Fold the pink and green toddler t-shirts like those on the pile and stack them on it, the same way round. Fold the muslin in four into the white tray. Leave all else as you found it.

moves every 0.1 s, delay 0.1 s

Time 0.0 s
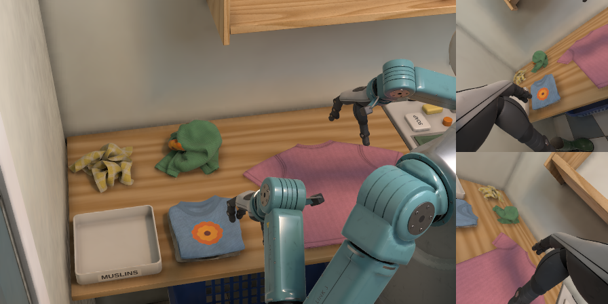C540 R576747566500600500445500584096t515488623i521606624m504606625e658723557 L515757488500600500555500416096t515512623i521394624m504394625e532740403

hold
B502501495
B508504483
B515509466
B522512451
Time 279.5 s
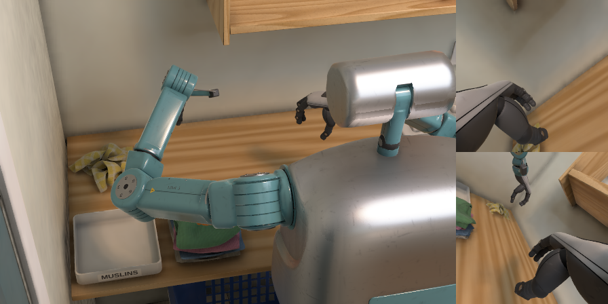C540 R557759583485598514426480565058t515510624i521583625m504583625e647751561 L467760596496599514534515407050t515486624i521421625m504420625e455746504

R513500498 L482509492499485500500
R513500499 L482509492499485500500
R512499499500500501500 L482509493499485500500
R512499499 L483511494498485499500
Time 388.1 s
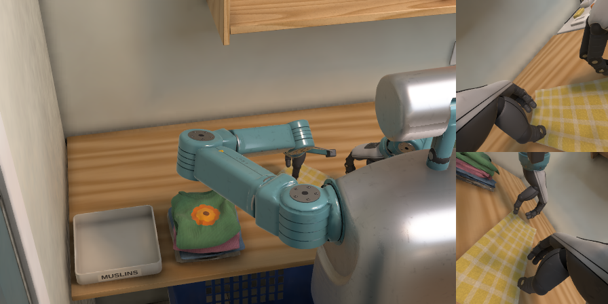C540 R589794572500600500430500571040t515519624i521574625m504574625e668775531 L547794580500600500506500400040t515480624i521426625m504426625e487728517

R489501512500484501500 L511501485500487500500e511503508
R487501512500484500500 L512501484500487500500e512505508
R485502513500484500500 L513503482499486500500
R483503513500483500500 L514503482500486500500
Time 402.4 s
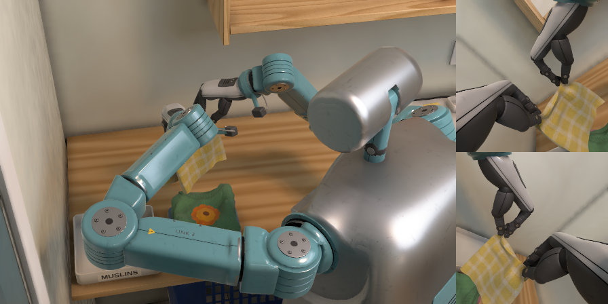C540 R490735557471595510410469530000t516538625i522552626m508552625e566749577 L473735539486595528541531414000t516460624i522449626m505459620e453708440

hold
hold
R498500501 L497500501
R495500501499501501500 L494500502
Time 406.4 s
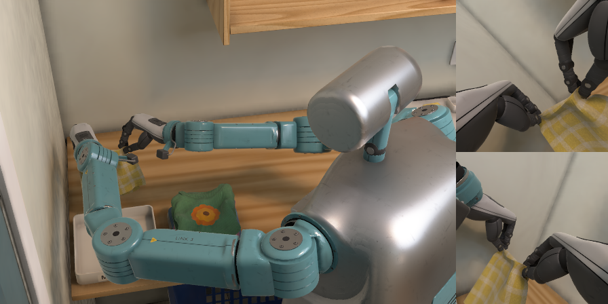C540 R440762565438578509447450569000t516538625i522552626m508552625e553750562 L415762560477587544540550423000t516460624i522450626m504459620e455728450

hold
R500501501501500500500 L499500501
R499502503502500501500 L498502503501500501500
R498505505502499502500 L497505505503500501500
R498508506503499503500 L497508507504499502500
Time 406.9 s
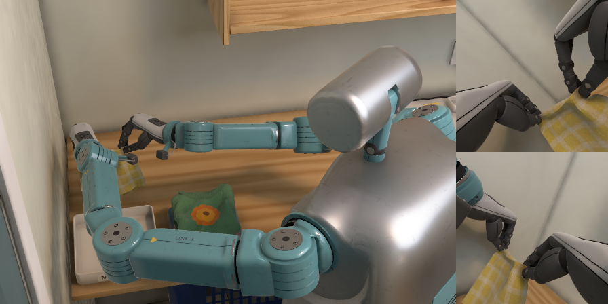C540 R439762566438577510447449568000t516538625i522552626m508552625e553750562 L415762560476586545540551424000t516459624i522450626m504459620e455729451

R498512507505500504500 L497510507505499503500
R498515506506500504500 L497514506506500503500
R498517503505500504500 L497517503506500503500
R499519500504500503500 L498519500505500503500
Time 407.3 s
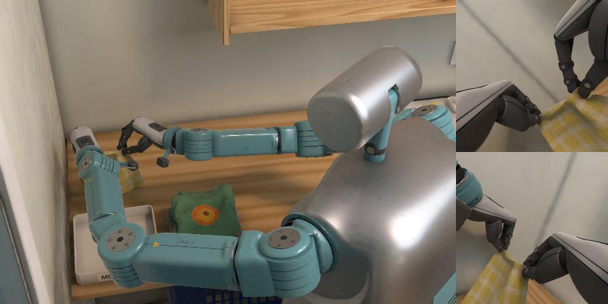C540 R438767569434574514450442564000t516538625i522552626m508552625e554752561 L413766563473582551539557428000t515459624i522450626m504459620e457735453

R501520495e501506497 L499520496
R502521491e500502500 L500520492
R502515489e500502499 L501516488
R503509486499500499500e500500499 L502509486499500499500
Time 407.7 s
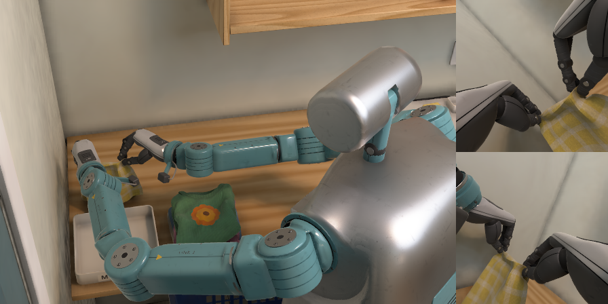C540 R438775568432571517451439562000t516538625i522552626m507552625e554755559 L413775562471579554537561430000t515459624i522450626m504459620e460744451

R504504482498500499500e499497501 L503504483498500499500
R504502480497500498500e498494502 L503502480497500499500
R505502478497500498500e497494502 L504502477497500498500
R505502476497499498500e496493501 L504502476497500498500
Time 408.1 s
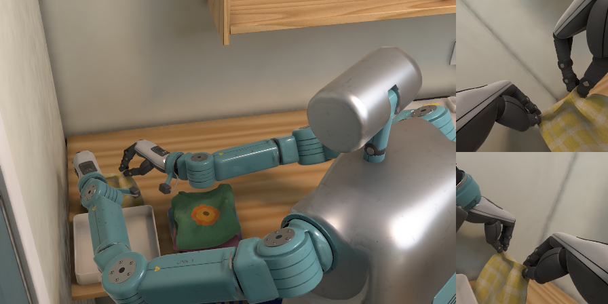C540 R439778561433573515451441564000t516538625i522552626m507552625e554754559 L414778555472581552537559429000t515459624i522450626m504459620e459745444

R505503477497500498500e496493500 L504503477497500498500
R505502479497500497500e494492500 L504503478496500498500
R504504479496500496500e494492499 L504504479495500498500
R504505480495500496500e495495497 L503504480494500497500
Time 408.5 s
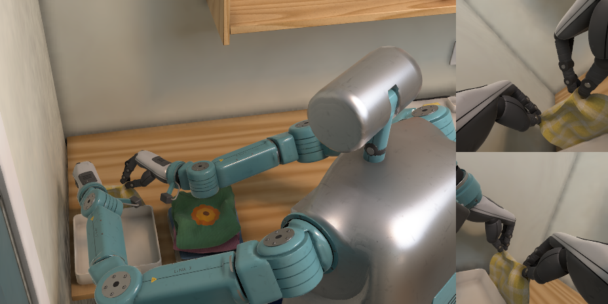C540 R441779551435575512449445566000t516538625i522552626m508552625e552751559 L417779545475584549539555426000t515459624i522450626m504459620e457744435

R504505480495500496500 L503505480494500497500
R504505480495499496500 L503506480494500497500
R504506481495500496500 L504507480494500497500
R504507481494500496500 L504507480494500497500
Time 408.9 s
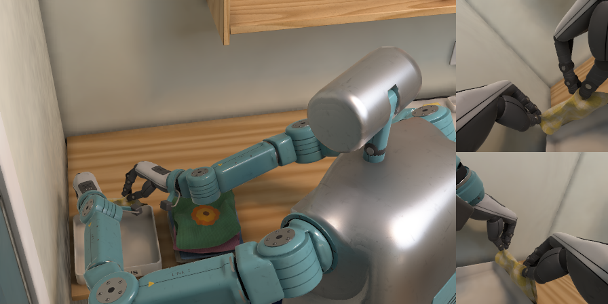C540 R443781542440580507446453570000t516538625i522552626m508552625e550750557 L418781537478588542541547422000t515459624i522450626m504459620e456740428

R504508481494500496500e496498495 L503508480493500496500
R504508482495500496500e494493497 L503508481493500496500
R504508483495500496500e495496495 L504509483494500497500
R504509483495500496500e498501493 L504509483494500497500
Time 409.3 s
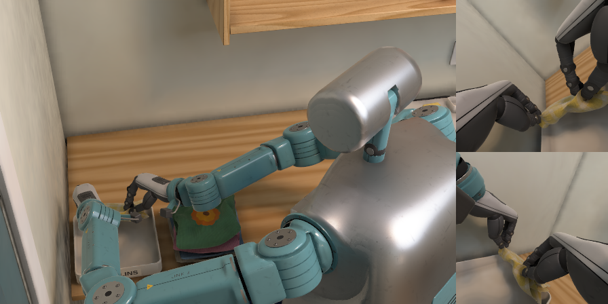C540 R445785534444583500443462573000t516539625i522552626m508552625e548750554 L420785528482592534543538418000t515459624i522450626m504459620e455736423

R503508486496500497500 L503508486495500497500
R503507489497500498500 L502507489496500498500t504469484
R502505493498500498500 L501506492497500499500
R501503496 L501503495498500499500
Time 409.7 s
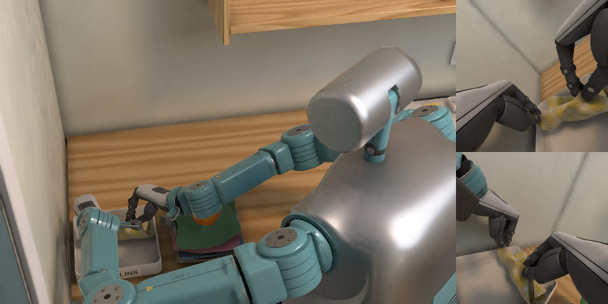C540 R446788527448585495442469575000t516539625i522552626m508552625e547751551 L421788522486595528544531416000t515459624i522450626m504459620e456735419

R501501499499499499500
L500501499
R500500501500500500500
hold
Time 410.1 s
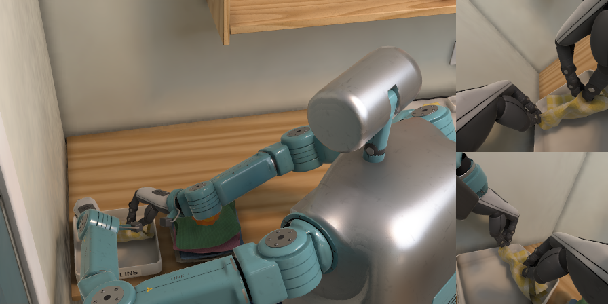C540 R447789526450586494441471575000t516539625i522552626m508552625e547751551 L422789521486596526545530416000t515459624i522450626m504459620e456734419

hold
R501498500 L500499500
R501497501 L500497500
R500495501500500501500 L500495501
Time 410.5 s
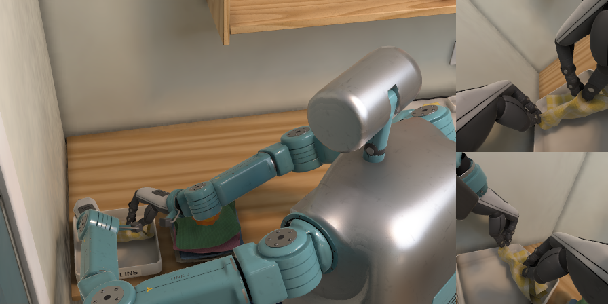C540 R447789526450586494441471575000t516539625i522552626m508552625e547751551 L422789521487596526545529415000t515459624i522450626m504459620e456734419

R500493502501500501500 L499493501501500501500
R500490503 L499490502
R499487503501500501500 L499487503502500501500
R499485504502500502500 L498485505502499501500
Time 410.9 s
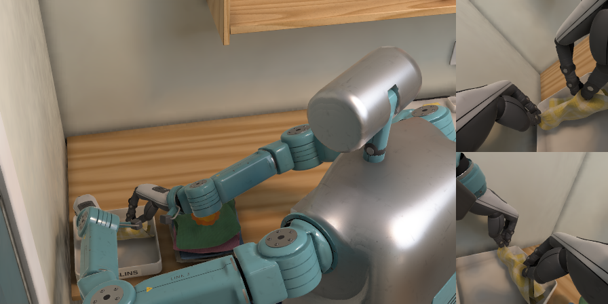C540 R446786527449586495442469575000t516539625i522552626m508552625e547750552 L422786521486595527544530416000t515459624i522450626m504459620e456733419

R499483505502500502500 L498483505502499501500
R499481507502500502500e499490508 L498481507502500501500
R499480508503500502500e498488509 L498480508503500502500
R499480509503500502500e498484510 L498480510503500502500e498492504
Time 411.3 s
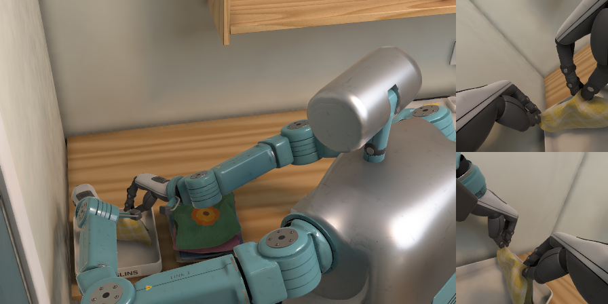C540 R446779529446584497443466574000t516539625i522552626m508552625e546747554 L421779524484594530544534417000t515459624i522450626m504459620e455732419

R498480510503500502500e498481511 L498481510503500502500
R497479512503500502500e499483510 L497479512503500502500
R497479513503500502500e501488510 L497479513504500502500
R497478515503500502500e502489510 L496479515504500502500
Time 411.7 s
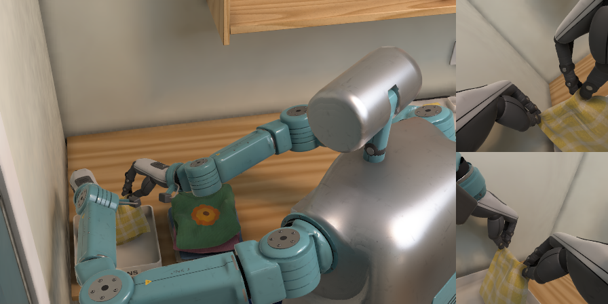C540 R445771534444583501444461573000t516539625i522552626m508552625e545740558 L420770528482592534543539419000t515459624i522450626m504459620e454729421

R498481517503500502500e503490510 L496481516504500502500
R497484518503500503500 L496484518504500502500
R497489518503500503500 L496489518504500502500
R496494519503500503500 L495495519503500502500
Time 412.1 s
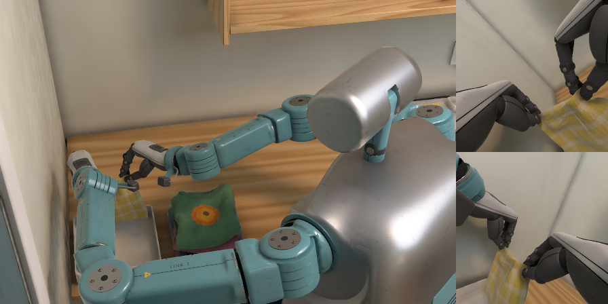C540 R443762541441581505445455571000t516539625i522552626m508552625e546736562 L418762535479589540542545421000t515459624i522450626m504459620e453728426

R496498521503500503500 L495498520504500502500
R496500524504500503500 L495500523504500502500
R496501525504500503500 L495501525504500502500
R496501526504500503500 L495501525504500502500
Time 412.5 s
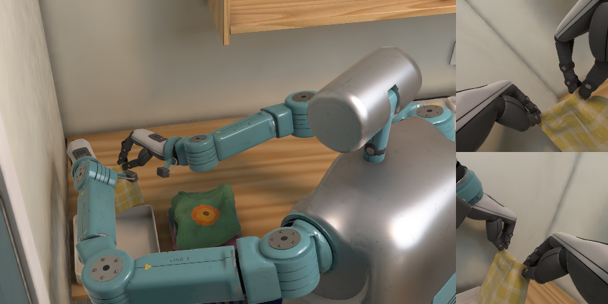C540 R441760550438578509447450568000t516539625i522552626m508552625e548736565 L416760544477587544541550423000t515459624i522450626m504459620e453730434

R496502526503500502500 L495501525504499503500
R496502524503499503500 L495501524504499503500
R496502522504499503500 L495502521504500502500
R497505520504500503500 L496505518504500502500
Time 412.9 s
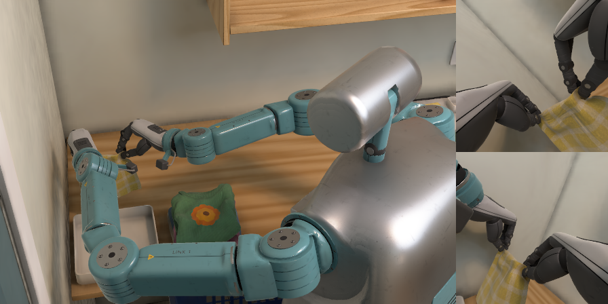C540 R439761561435575512449444566000t516539625i522552626m508552625e550736567 L414761555474583549539555427000t515459624i522450626m504459620e455733444

R497509517 L496509516504500502500
R498516513502500502500 L496516514503500502500
R499523510502500502500 L497522511502500502500
R500525504 L499524504
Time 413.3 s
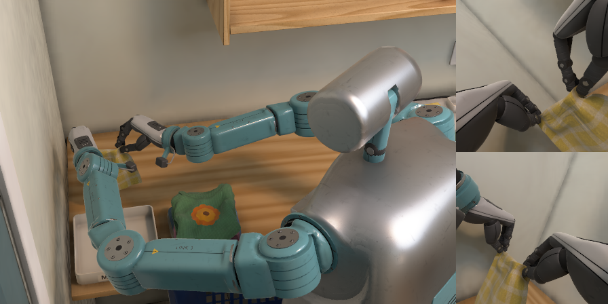C540 R437764568432572516451440563000t516539625i522552626m508552625e551739568 L412764562472580553537560429000t515459624i522450626m504459620e457737451

R501524497 L500523497
R502522490 L501521490
R503521486e499509493 L502519486
R504517483498500498500 L502515483498500498500
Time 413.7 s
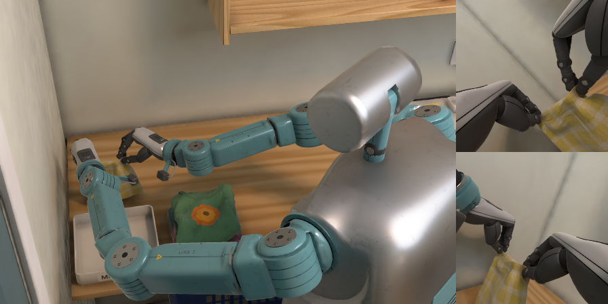C540 R437774568432571516452439563000t516539625i522552626m508552625e552744565 L413774562471579554537561430000t515459624i522450626m504459620e460744452

R504513481495500496500 L503512481495500497500
R504510479494500495500 L503509479493500497500
R504509478494500495500 L503509478493500497500
R504510478494500496500 L503509478494500496500e493489483
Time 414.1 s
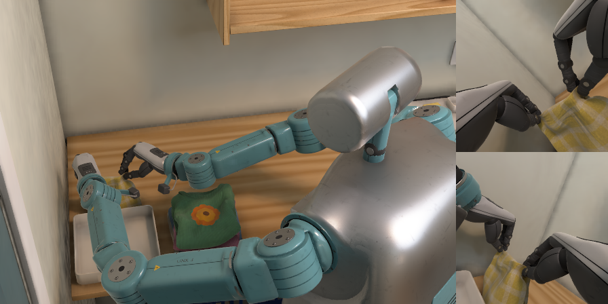C540 R439780560435575513449445566000t516539625i522552626m508552625e551746562 L414780554474583549539556426000t515459624i522450626m504459620e458745445

R504511479494499496500e497499495 L503511479494500496500e494489484
R504511480495500496500e496498495 L503511479493500496500
R504510481495500496500 L504511479493500497500
R504511480494500495500 L504511479493499497500
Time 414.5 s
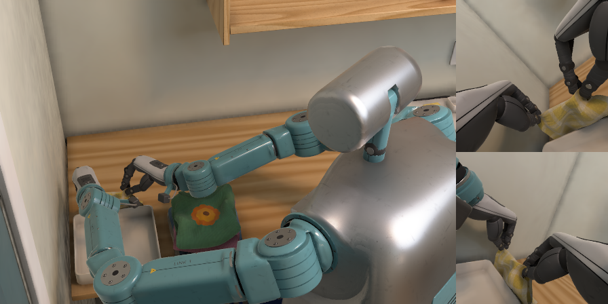C540 R441785551440579506446453570000t516539625i522552626m508552625e549747559 L416785545478588541541547422000t515459624i522450626m504459620e456741438

R504510480494500496500 L503510480494500497500
R504510480495500496500 L503510479494500497500
R504510479495500496500 L504509479494500496500
R504509479495500496500 L504509478494500496500
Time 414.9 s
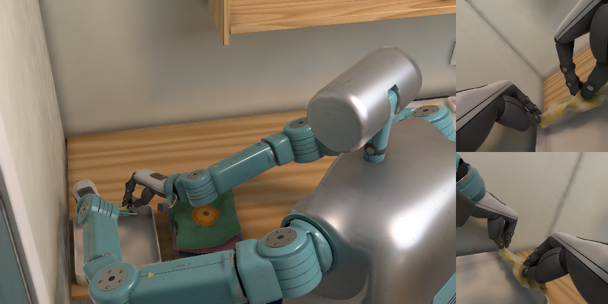C540 R442789542445583500443463573000t516539625i522552626m508552625e548749556 L418789537482592534543538418000t515459624i522450626m504459620e455739432

R504508479495499496500 L504508478494500497500
R505508479495499496500e497501493 L504508478494500497500
R505507480495500496500e497500493 L504507479494500497500
R504506482495500497500 L504506481494500497500
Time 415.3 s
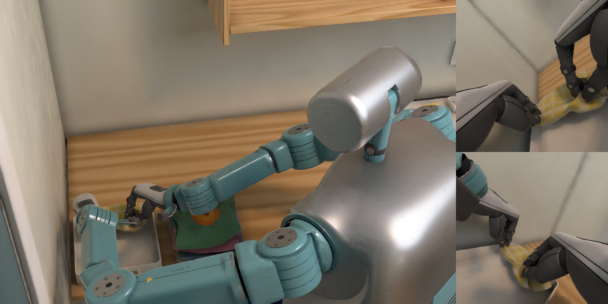C540 R444793533450586493441472575000t516539625i522552626m508552625e547750552 L420793527487596526545529416000t515459624i522450626m504459620e455736426

R504506484496500497500 L503505482495500497500
R503504486497500497500 L503504485496500498500
R503503488497500498500 L503504487496500498500
R503503490497500498500 L503503489
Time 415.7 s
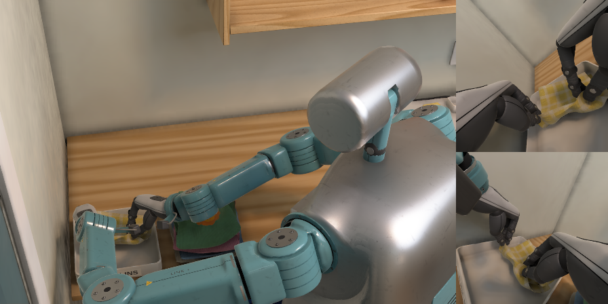C540 R446796525454588488440479577000t516539625i522552626m508552625e546751549 L421795520490598519546522414000t515458624i522449626m504459620e455734422

R502502493 L502502492497500499500
R501501495499500499500 L501501494
L501500496
R501500499
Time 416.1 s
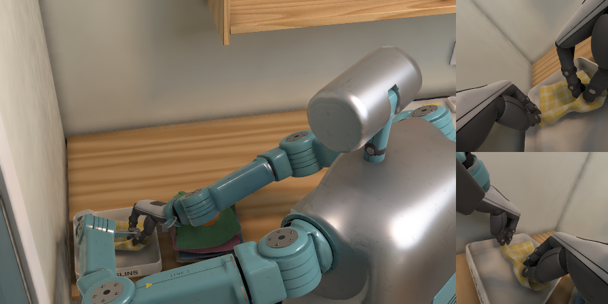C540 R447797522456589486440482578000t516539625i522552626m508552625e546752547 L422797516491598516546518413000t515458624i522449626m504459620e455734420

hold
R500500500 L500500500
hold
hold
hold
